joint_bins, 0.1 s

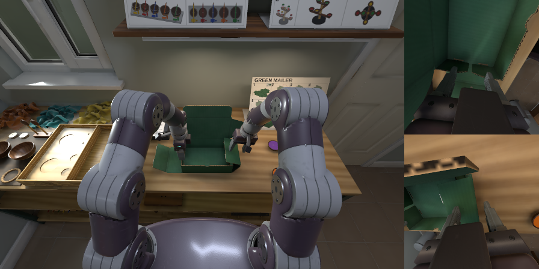R joints 3 30 19 96 18 34 -17, 478 -170 96, 6 17 -98, 1 -99 -17, 56. L joints -13 32 20 92 0 36 -77, 471 95 83, 1 0 -100, -100 0 -1, 66. Torso joints 656. Base. Head 0 50. Camera 17 -1 748, 64 0 -77, 0 -100 0

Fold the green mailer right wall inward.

123 129 130 128 131 124 130 179 128 128 128 128 128 128 128 182 128 128 128 128 128 128
